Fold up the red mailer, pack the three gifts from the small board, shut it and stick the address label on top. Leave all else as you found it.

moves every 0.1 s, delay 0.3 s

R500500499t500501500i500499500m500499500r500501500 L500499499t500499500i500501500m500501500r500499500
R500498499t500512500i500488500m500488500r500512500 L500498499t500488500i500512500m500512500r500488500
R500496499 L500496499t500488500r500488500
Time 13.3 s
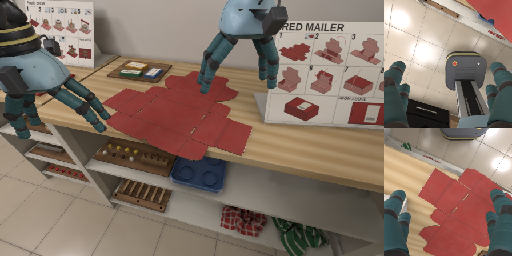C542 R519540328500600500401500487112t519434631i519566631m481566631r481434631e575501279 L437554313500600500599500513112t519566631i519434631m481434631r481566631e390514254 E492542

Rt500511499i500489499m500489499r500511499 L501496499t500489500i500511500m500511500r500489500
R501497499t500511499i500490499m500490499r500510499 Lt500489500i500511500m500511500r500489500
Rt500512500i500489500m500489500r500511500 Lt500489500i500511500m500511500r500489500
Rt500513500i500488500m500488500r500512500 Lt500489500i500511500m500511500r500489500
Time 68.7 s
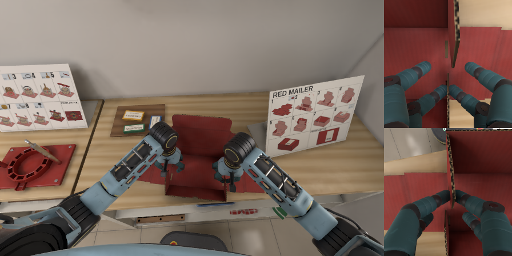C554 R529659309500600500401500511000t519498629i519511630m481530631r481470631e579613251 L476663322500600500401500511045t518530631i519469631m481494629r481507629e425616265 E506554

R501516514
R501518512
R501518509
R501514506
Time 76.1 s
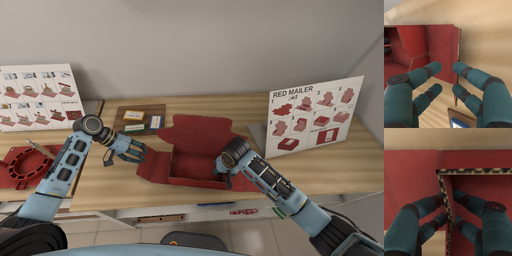C554 R530668318501599511401500511000t518499628i519512629m481507628r481493628e579614253 L446653327555583494417556509012t519512630i519484631m481484631r481514630e405611255 E506554

L502503500499500500500t500510501i500495500m500495499r500509502
R501506500 L496500500500501507500t500518501i500486501m500486500r500520502e499500501
R501504500 L488501500501501513500t500519501r500521501
L480513501501501515500t500510500i500491500r500515500
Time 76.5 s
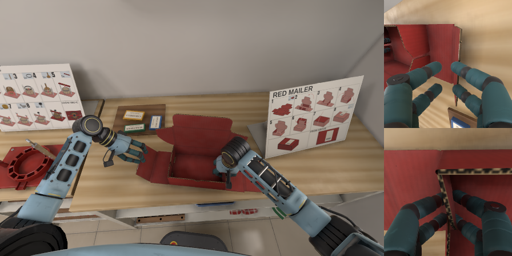C554 R530668318501599511401500511000t518499628i519512629m481507628r481493628e579614254 L446653327556583495418556509012t519512630i519484631m481484631r481515630e405611255 E506554

R501504500 L476527502501500512500t500502500r500502500
L481539501r500496500
L492540500
L511527498500500500500r500496499
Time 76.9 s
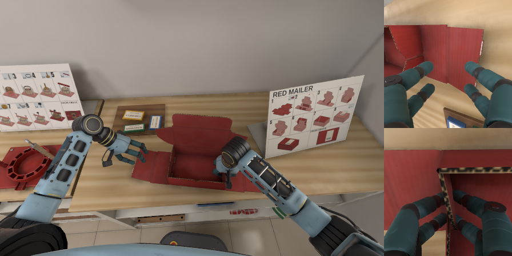C554 R530668318501599511401500511000t518499628i519512630m481507628r481493628e578613253 L443654327548588495413548510044t519531631i519471631m481471631r481535632e404610254 E506554

L526510497500500497500
L528493497500500495500
L524480498500500493500
L523466497499500492500
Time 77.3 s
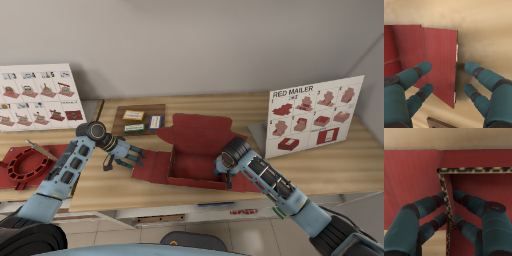C554 R530668318501599511401500511000t518499628i519512630m481507628r481493628e579613253 L439665327543590495411544510044t519530631i519470631m481470631r481531632e404611254 E506554

L527456497499500492500
L534450496e508503505
L541450496e513505508
L549456495
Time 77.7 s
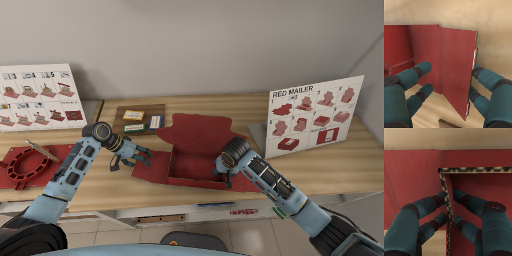C554 R530668318501599511401500511000t518499628i519512630m481507628r481493628e578613253 L447661326549587495413549510044t519530631i519470631m481470631r481530631e406612254 E506554

L555464494t500499499
L557472494
L557480494
L554488494r500499501
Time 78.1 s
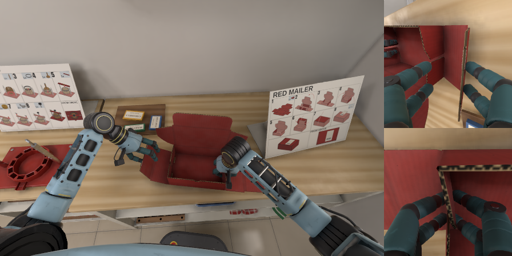C554 R530668318501599511401500511000t519499628i519512630m481507628r481493628e579613253 L459646325552585495415552509045t519531631i519470631m481470631r481531631e409613256 E506554

L549494494t499499500
L535498496
hold
Lt500501501
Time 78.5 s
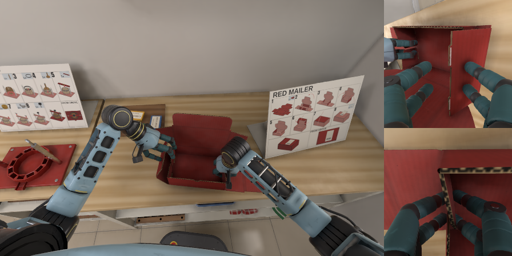C554 R530668318501599511401500511000t519499628i519512630m481507628r481493628e578613253 L476639323552585494415552509044t519530631i519470631m481470631r481530631e416615261 E506554

hold
hold
Lr500501500
Lt501505501i500495501m500495501r500506501
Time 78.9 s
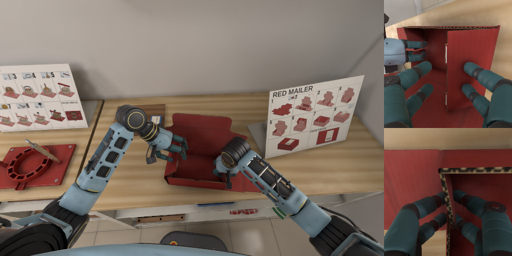C554 R530668318501599511401500511000t519499628i519512630m481507628r481493628e578613253 L484638322552585494415553509043t518530631i519470631m481470631r481530632e420616262 E506554

Lt501517502i500483502m500483502r500517502
Lt500524501i500472501m500472501r500528501
Lt500528498i500470499m500470499r500528499
Lt500520498r500522498
Lt500511498r500513498
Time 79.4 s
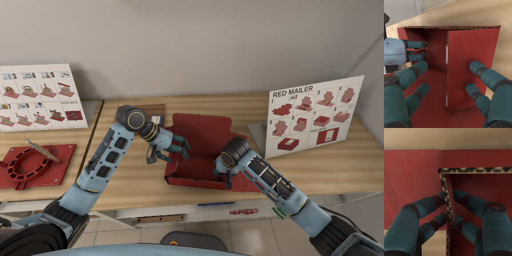C554 R530668318501599511401500511000t519499628i519512630m481507628r481493628e578613253 L484638322553585494416553509065t519542633i519460633m481460633r481539633e420616262 E506554

Li500495499r500507498
Lm500498499r500503499
Lr500502499
Lr500501500
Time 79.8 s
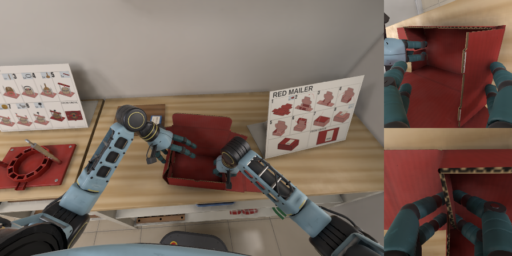C554 R530668318501599511401500511000t519499628i519512630m481507628r481493628e578613253 L484638322553585494416553509112t519566631i519435632m481436632r481566631e420616262 E506554

L497500500i500506500m500505500r500493501
L479501502i500512500m500512500r500486501e491499494
L458502504i500511500r500489501e481496490
L440503506i500511500m500511500r500503500e472493488
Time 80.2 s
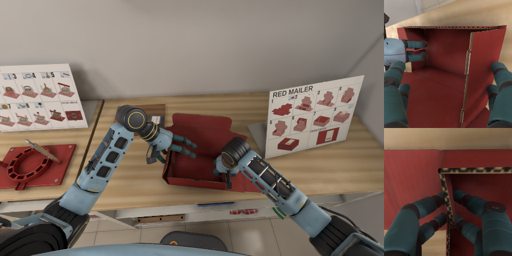C554 R530668318501599511401500511000t519499628i519512630m481507628r481493628e578613253 L484638322553585494416553509112t519567631i519434631m481434631r481568630e420616262 E506554

L431504507i500511499m500511499e468491487
L428505507i500511498m500511497e468489488
L428507507i500511492m500511491e470488489
L429512507i500515485m500516484e473488490
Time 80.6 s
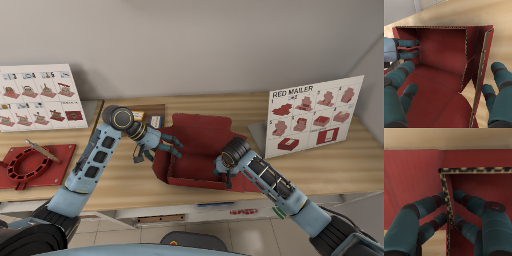C554 R530668318501599511401500511000t519499628i519512630m481507628r481493628e578613253 L472639324553585494416553509103t519566631i519448632m481448631r481562632e416615260 E506554

L432519507i500515483m500515484
L441532506t500494502i500510496m500509497r500491503
L453541505t500479504i500514501m500513501r500470505
L469535503t500490499i500503495m500502495r500491499
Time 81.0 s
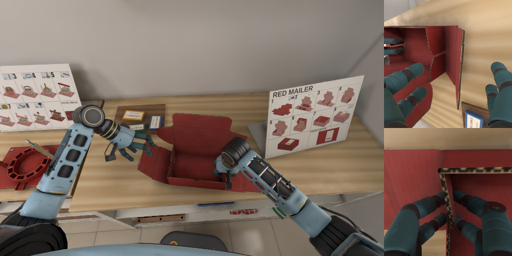C554 R530668318501599511401500511000t519499628i519512630m481507628r481493628e578613253 L450641326553584494416554509086t519566631i519464622m481465621r481566631e406611257 E506554

L484522501t500494498i500499494m500499494r500497497
Lt500496497m500497494r500501496
Lt500490497i500498497r500494498
Lt500489492m500500499r500490495
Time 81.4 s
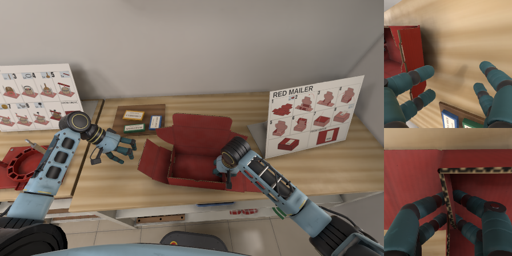C554 R530668318501599511401500511000t519499628i519512630m481507628r481493628e579613253 L436652328554584494416554509061t519552632i519475616m481475616r481550634e402609255 E506554

Lt500484485r500489489
Lt500485484r500483482
Lt500493491r500486484
Lt500496495r500495494
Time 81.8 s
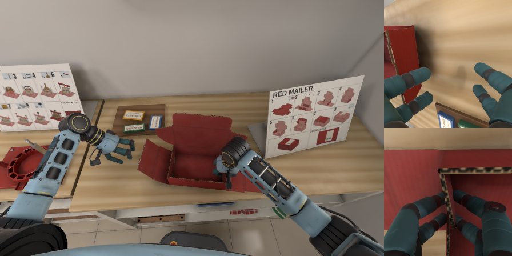C554 R530668318501599511401500511000t519499628i519512630m481507628r481493628e578613253 L435653328553585494416553509052t519541626i519472612m481473612r481544629e402609255 E506554

L501500499r500496496
Lt500493497i500509496m500510496r500492498
Lt500499499i500500501m500499500r500498497
Li500498501m500498501
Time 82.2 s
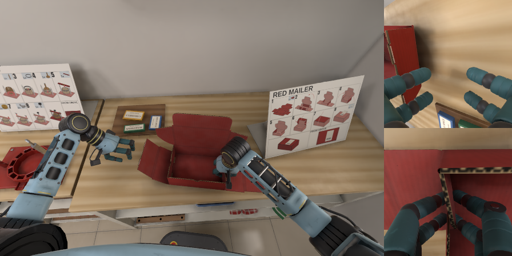C554 R530668318501599511401500511000t519499628i519512630m481507628r481493628e578613253 L435653328553585494416553509040t519529613i519473612m481473612r481530614e402609255 E506554

hold
Lr500501500
Lm500499500
L510503499500500497500
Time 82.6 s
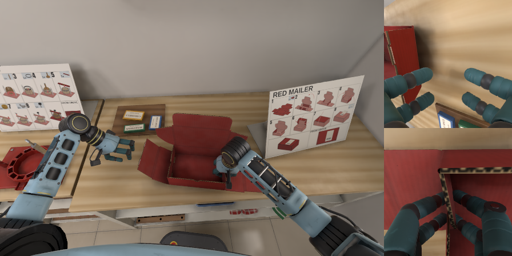C554 R530668318501599511401500511000t519499628i519512630m481507628r481493628e578613253 L435653327553585494416553509037t519527611i519474612m481474611r481527612e402609254 E506554

L528508497499500492500
L548508495498500487500
L563501493498500484500
L571494492499500484500
L575491492499500487500e532515496
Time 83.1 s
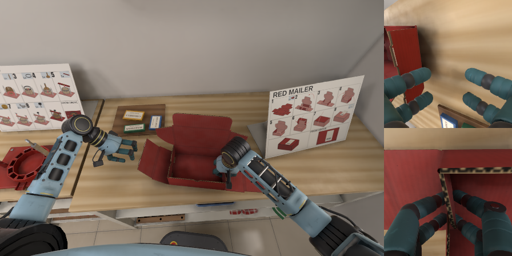C554 R530668318501599511401500511000t519499628i519512630m481507628r481493628e579613253 L439655327556582494418557509038t519527611i519473612m481472612r481527612e403610254 E506554

L573495492e533514497
L568502493500500495500
L556509494500500501500
L540512496501500507500
